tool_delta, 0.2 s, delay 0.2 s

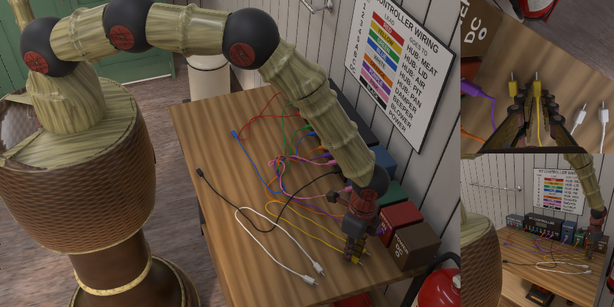R 283 1058 678, 0 100 0, -64 0 -77, 12. Base. Camera 1088, -2 71 70, 100 3 0

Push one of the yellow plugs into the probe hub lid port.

R463517430500500495488 B500500500
